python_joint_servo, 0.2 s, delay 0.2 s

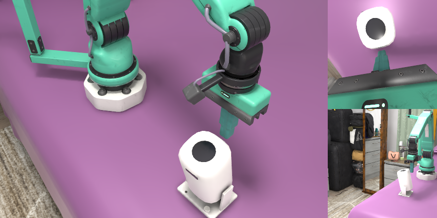R joints -49 12 109 60 87, 267 305 184, 0 0 -100, -61 -79 0, 0. Camera 714 264 674, -70 -12 -71, -17 99 -1
arm.servo_j([-0.853, 0.205, 1.897, 1.042, 1.514])
arm.gripper.move(0.000)

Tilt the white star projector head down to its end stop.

arm.servo_j([-0.784, 0.221, 1.892, 1.030, 1.445])
